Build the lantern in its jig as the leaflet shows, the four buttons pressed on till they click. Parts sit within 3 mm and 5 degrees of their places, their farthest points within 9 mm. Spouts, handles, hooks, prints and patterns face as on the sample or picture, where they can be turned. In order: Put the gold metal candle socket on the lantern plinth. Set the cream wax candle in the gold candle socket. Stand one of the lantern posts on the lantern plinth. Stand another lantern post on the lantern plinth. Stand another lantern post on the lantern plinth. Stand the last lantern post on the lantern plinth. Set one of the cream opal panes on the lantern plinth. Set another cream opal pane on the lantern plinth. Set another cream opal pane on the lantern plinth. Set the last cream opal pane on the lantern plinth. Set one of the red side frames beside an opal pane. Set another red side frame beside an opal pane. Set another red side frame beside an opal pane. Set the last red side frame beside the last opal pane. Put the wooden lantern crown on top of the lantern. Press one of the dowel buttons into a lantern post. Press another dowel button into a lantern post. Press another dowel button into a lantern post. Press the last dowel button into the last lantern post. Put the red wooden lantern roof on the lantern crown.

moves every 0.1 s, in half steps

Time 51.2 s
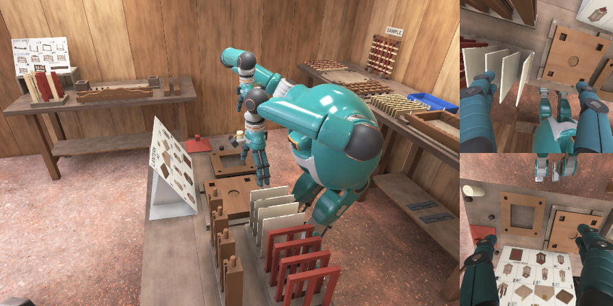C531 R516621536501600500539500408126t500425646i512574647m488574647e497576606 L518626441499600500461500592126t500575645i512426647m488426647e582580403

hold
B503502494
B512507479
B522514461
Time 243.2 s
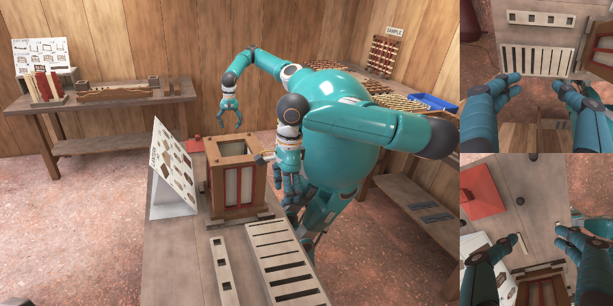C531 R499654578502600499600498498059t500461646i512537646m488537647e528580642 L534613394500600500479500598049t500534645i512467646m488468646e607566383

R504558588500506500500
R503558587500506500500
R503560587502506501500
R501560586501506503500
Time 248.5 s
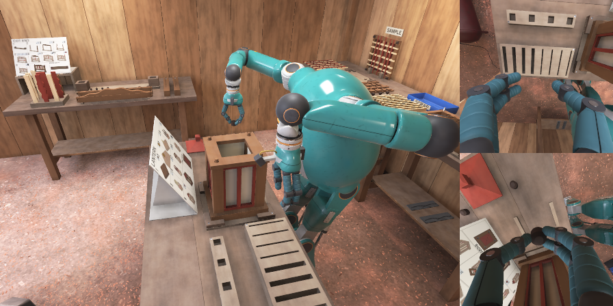C531 R503640560501600500599499488015t500485644i512517646m488517646e516581632 L534613394500600500479500598049t500534645i512467646m488468646e607565383

R510444415e434488426
R514446412t500526486i500476489m500476489e438486419
R516446411
R521454411
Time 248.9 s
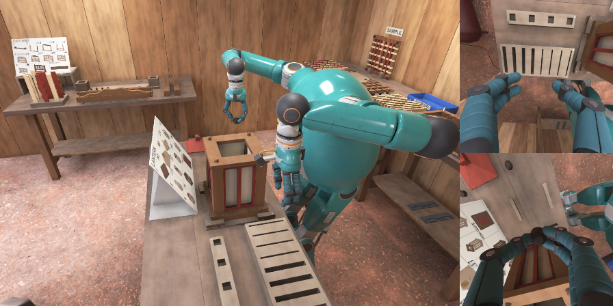C531 R506626539501600500599499488015t500485644i512517646m488517646e503577614 L534612394500600500479500598049t500534645i512467646m488468646e607566383

R523456410
R526458409
R528460409
R532462409e484468400
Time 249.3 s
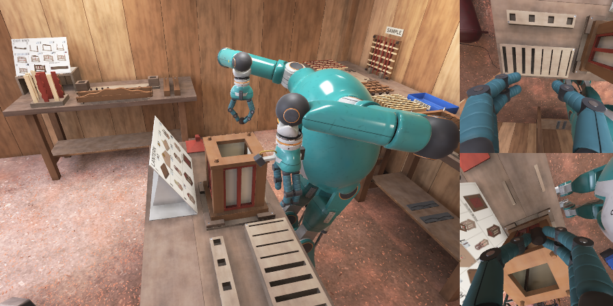C531 R512617519501600500599499488015t500485644i512517645m488517646e495573592 L534613394500600500479500598049t500534645i512467646m488468646e607566383

R533466412e492466406
R527478425
R522492442
R512510468
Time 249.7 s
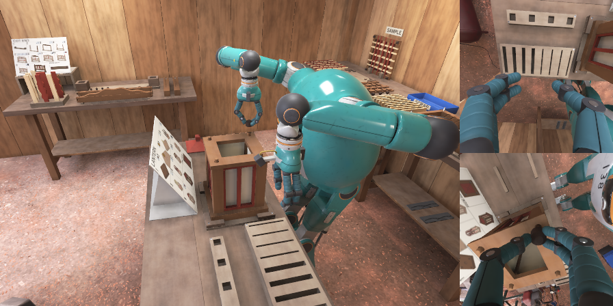C531 R517613505501600501599499488015t500485644i512517646m488517646e494567574 L534613394500600500479500598049t500534645i512467646m488468646e607566383

R502522490
R500518500
R499506502497500501500
R500500500
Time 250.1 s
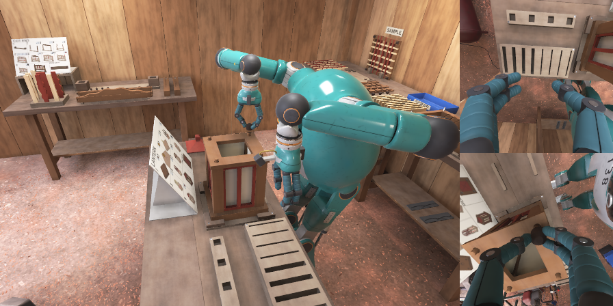C531 R517617504501600499599499488015t500485644i512517646m488517646e494569573 L534612394500600500479500598049t500534645i512467646m488468646e607566383

hold
hold
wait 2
R499508502500500496500
R497516501499500493500
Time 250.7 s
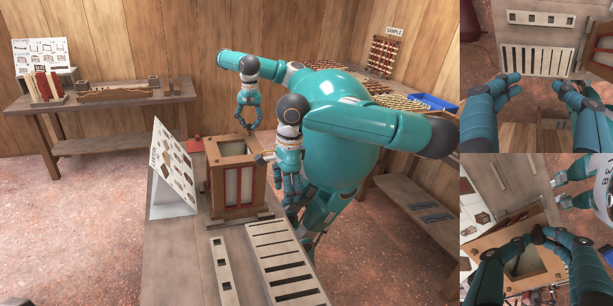C531 R517618504503600499599497488015t500485644i512517646m488517646e493570573 L534612394500600500479500598049t500534645i512467646m488468646e607566383

R497520501499500493500
R497518501498500495500
R497514501
R500514500t500525487
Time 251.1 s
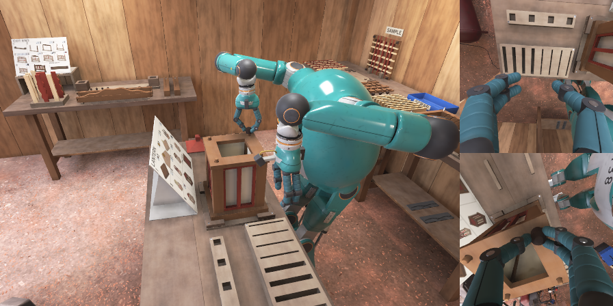C531 R517621504506600498599494488015t500485644i512517645m488517646e493573575 L534613394500600500479500598049t500534645i512467646m488468646e607566383

R500514500
R500516500
R500514500
R500514500
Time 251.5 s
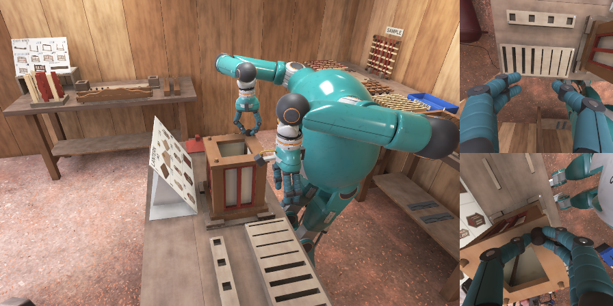C531 R517624504505600498599494488015t500485644i512517645m488517646e492575575 L534612394500600500479500598049t500534645i512467646m488468646e607566383

R500516500
R500520500
R500522500
hold
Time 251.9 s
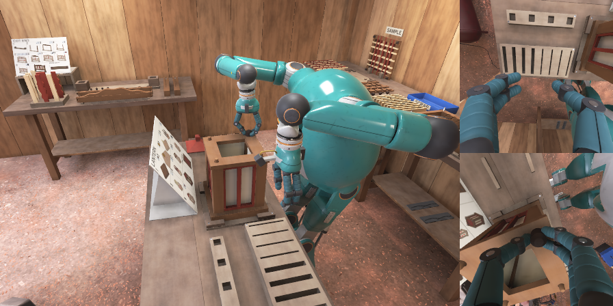C531 R517625504505600498599495488013t500486643i512516644m488515645e492576575 L534613394500600500479500598049t500534645i512467646m488468646e607566383

R499506502t500527485i500479491m500479491
R499498502
hold
R500498500
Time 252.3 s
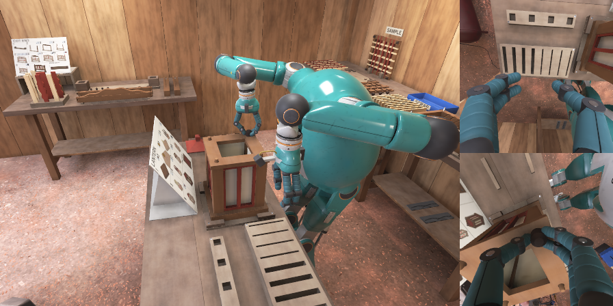C531 R517625504506600498599494488013t500486643i512516645m488516645e492576575 L534613394500600500479500598049t500534645i512467646m488468646e607566383

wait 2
Rt500521490i500484494m500483494
R500494500t500507497i500494498m500494498
R500480500t500499500i500501500m500501500
R499462502t500498500i500502500m500502500
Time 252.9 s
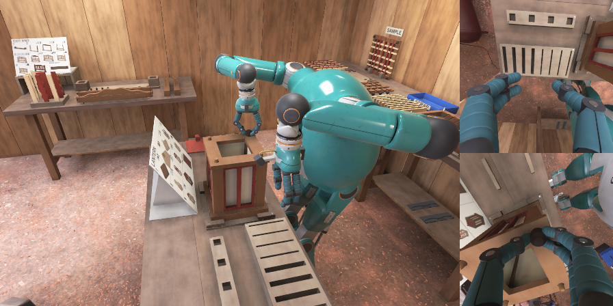C531 R517624504506600499599494488017t500483644i512517646m488517646e492576575 L534613394500600500479500598049t500534645i512467646m488468646e607566383

R496440514500502500500t500498499i500503499m500503499
R492438532500506500500t500495500i500504500m500505500e510460531
R485454561500506500500t500487501i500511501m500512501e512470565
R480472592500506500500t500488501i500510501
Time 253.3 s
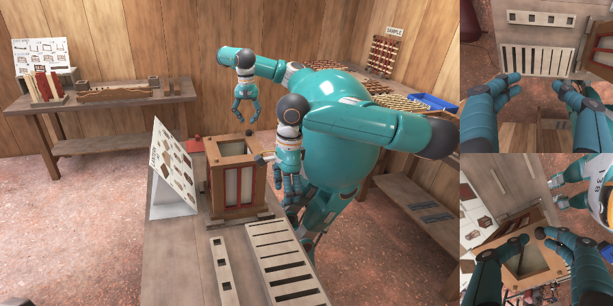C531 R515612511505600498599495485027t500478644i512522645m488522646e494568582 L534613394500600500479500598049t500534645i512467646m488468646e607566383

R479496605500506500500t500490501i500508501m500508501
R482514608502506501500i500505501m500504500
R484526604502506501500
R484532603502508501500
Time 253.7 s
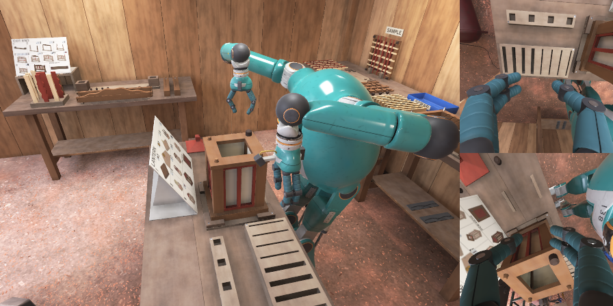C531 R511613531504600497598495481044t500469645i512530647m488530647e500571607 L534613394500600500479500598049t500534645i512467646m488468646e607566383

R487538602502510501500m500501500e559514608
R488542600502510501500e569508604
R488544600502510501500e579508597
R488546600502510501500e589504591
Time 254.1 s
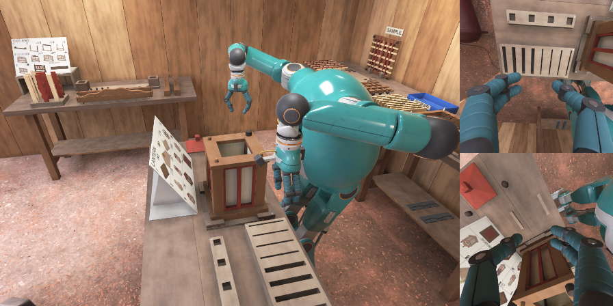C531 R508623555504600498596496473045t500469645i512531647m488531646e515574629 L534613394500600500479500598049t500534645i512467646m488468646e607566383

R489544598502508501500e594492578
R491548597502508501500e601480568
R491548597502508501500
R491548597502508501500
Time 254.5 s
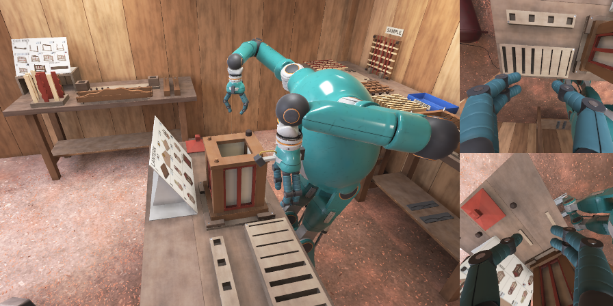C531 R506633576503600498594497467045t500469645i512531647m488531646e536571644 L534613394500600500479500598049t500534645i512467646m488468646e607566383

R493548598502508501500
R498550598501510503500
R504550598501510503500
R508548598501510503500
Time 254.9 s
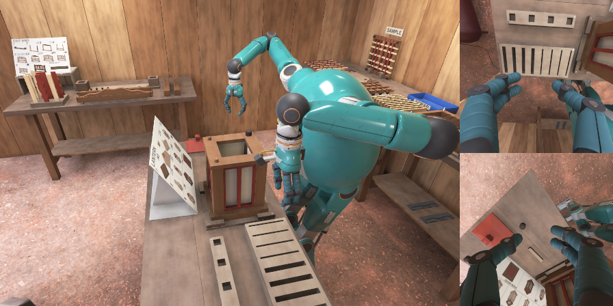C531 R506643597502600498592498461045t500469645i512531647m488531646e554563649 L534612394500600500479500598049t500534645i512467646m488468646e607566383

R516548595502510501500
R524548592502510501500
R540546586500508500500
R557542578500508500500e555470490
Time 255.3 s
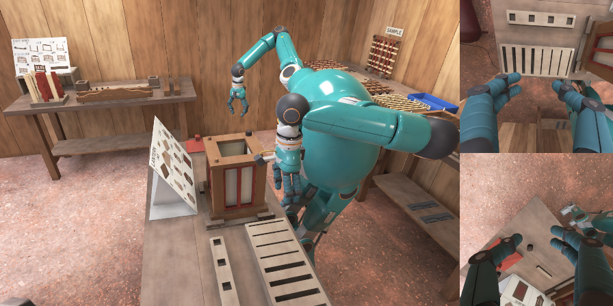C531 R511654617501600499589498454045t500469645i512531647m488531646e566556647 L534613394500600500479500598049t500534645i512467646m488468646e607566383

R578534561502508501500e559468485
R591526546502508501500e563462478
R593522533502506501500e557462475
R582518526502506501500
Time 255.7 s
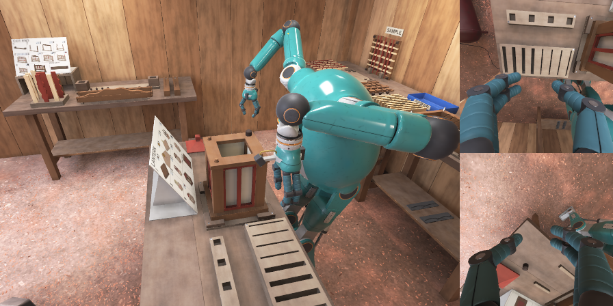C531 R529660628500600499586500449045t500469645i512531647m488531646e579549643 L534613394500600500479500598049t500534645i512467646m488468646e607566383

R558516517500504500500
R535514509500504500500
R515508505
R504502502
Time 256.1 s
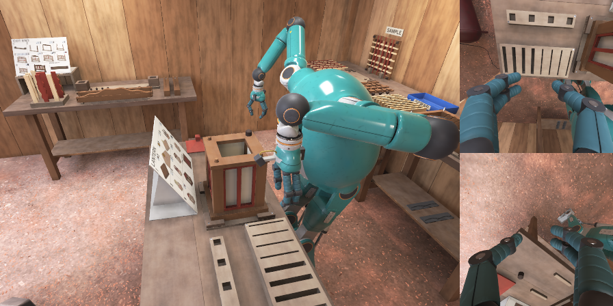C531 R538663631499600500585500447045t500469645i512531647m488531646e582546641 L534613394500600500479500598049t500534645i512467646m488468646e607566383

hold
hold
B500500503
B501499513
B502497528
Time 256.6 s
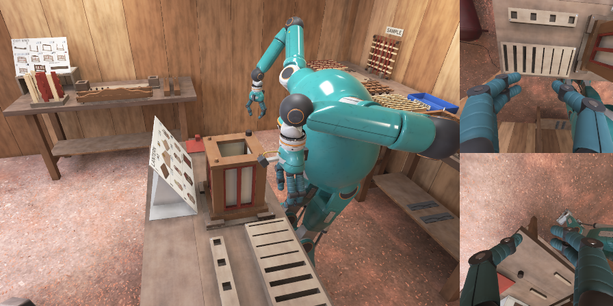C531 R535663630500600500586500449045t500469645i512531647m488531646e580546641 L537613393500600500476500597049t500534645i512467646m488468646e609566383

B503496543
B504495554
B505494563
B506493570
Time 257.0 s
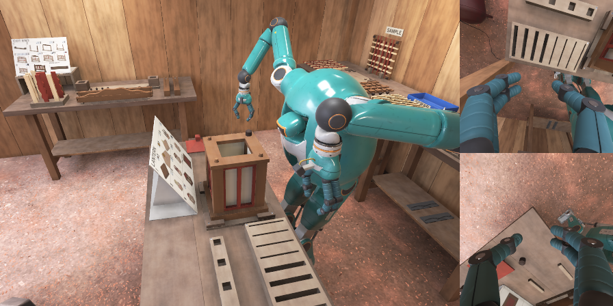C531 R515663619500600500593500464045t500469645i512531647m488531646e560546638 L557613386500600500460500592049t500534645i512467646m488468646e627566388

B506493573
B506493573
B506493569
B505494563
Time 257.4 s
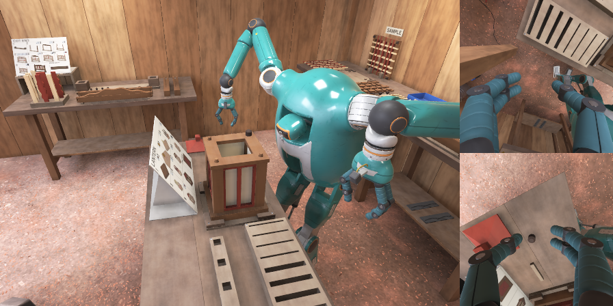C531 R492663602500600500599500485045t500469645i512531647m488531646e532546630 L583612383500600500441500581049t500534645i512467646m488468646e652566400

B504495554
B503496543
B502497529
B501499514
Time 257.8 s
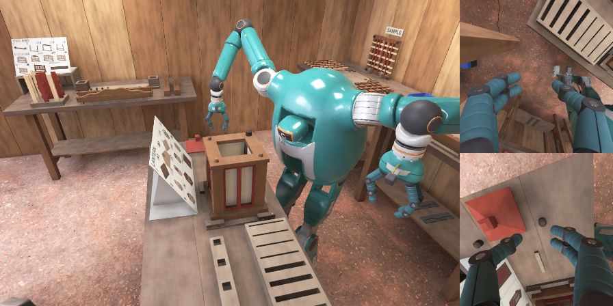C531 R482663591500600500600500496045t500469645i512531647m488531646e516546622 L596612383500600500433500574049t500534645i512467646m488468646e665566410

hold
hold
hold
hold
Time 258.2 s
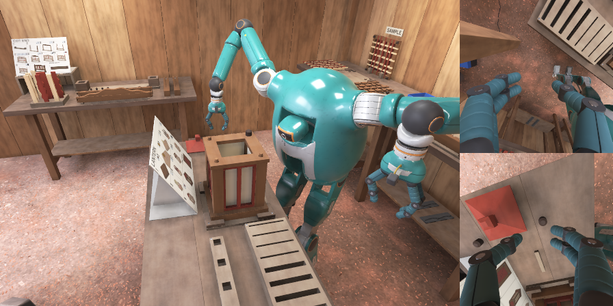C531 R482663590500600500600500496045t500469645i512531647m488531646e515546621 L597613383500600500432500574049t500534645i512467646m488468646e666566410

R488490501
R477484503500502500500
R467504509500506500500
R467534514500508500500
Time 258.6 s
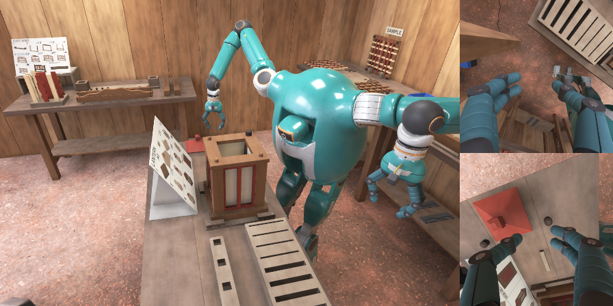C531 R477663591500600500600500494045t500469645i512531647m488531646e514547621 L597613383500600500432500574049t500534645i512467646m488468646e666566410

R494566508500508500500
R528582495500506500500
R551578479500506500500
R555562470500506500500
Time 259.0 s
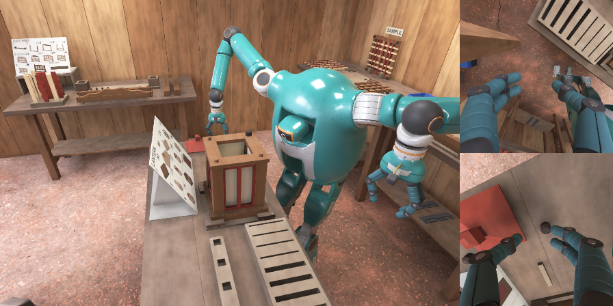C531 R483679590500600500599499489045t500469645i512531647m488531646e502554620 L597613383500600500432500574049t500534645i512467646m488468646e666566410

R536548479
R512536492
R501520498
hold
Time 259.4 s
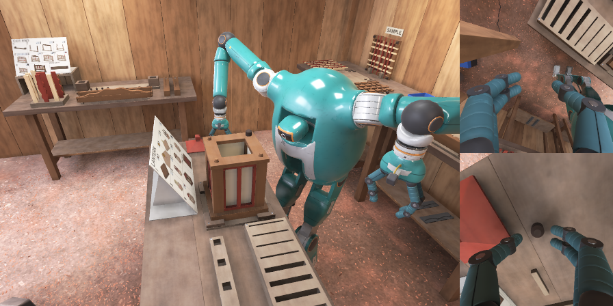C531 R486685588501600500599499488045t500469645i512531647m488531646e495560619 L597612383500600500432500574049t500534645i512467646m488468646e666566410

hold
hold
hold
R500514500t500503500i500495499m500496500
R500526500t500511500i500488499m500488500
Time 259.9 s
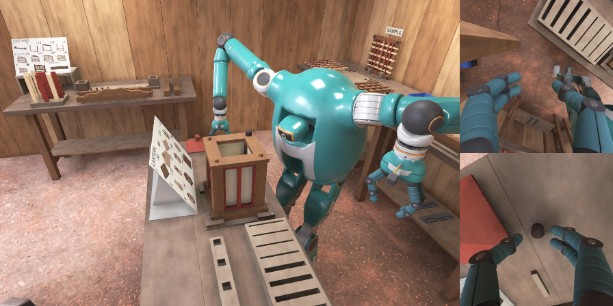C531 R486687588501600500599499488042t500470645i512529646m488529646e494561619 L597613383500600500432500574049t500534645i512467646m488468646e666566410

R500528500i500488500
R499524497t500511500i500489500m500488500
R501514498t500508500i500493500
Rt500507498i500495498m500494498
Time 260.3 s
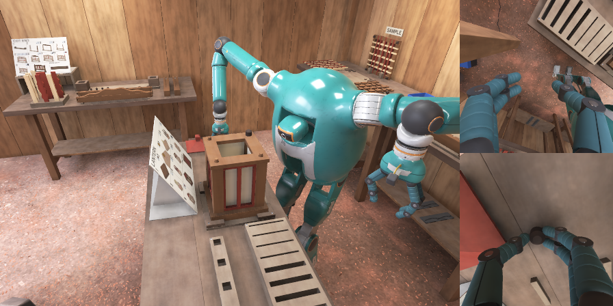C531 R486691587501600500599499488019t500481645i512518647m488517647e490565618 L597613383500600500432500574049t500534645i512467646m488468646e666566410

Rt500518492i500486494m500486494
R500502500t500528485i500478490m500478490
Rt500529484i500477490m500477490
Ri500477490m500477490
